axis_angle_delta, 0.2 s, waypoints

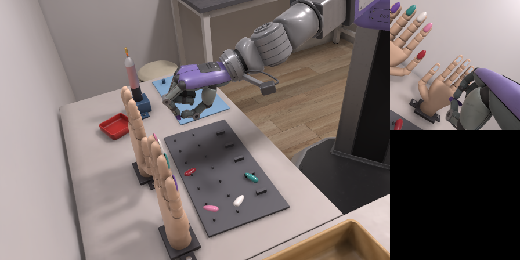R 694 -324 916, 37 -41 -84, 62 -56 55, 0, tips 18 38 104, 20 56 103, 7 34 78, -8 29 70, -17 31 62. Base. Camera 1126 35 1312, -64 -47 -61, -52 85 -11

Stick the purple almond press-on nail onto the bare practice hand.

position: 0.2 -0.8 0.7; rotation: -0.70 0.28 0.66 9.8; thumb: 0.0 0.1 -0.1; index: 0.0 -0.3 -0.2; middle: 0.0 -0.1 -0.1; ring: 0.0 0.0 -0.1; little: 0.1 0.0 0.0
base: 0.0 0.0 0.0
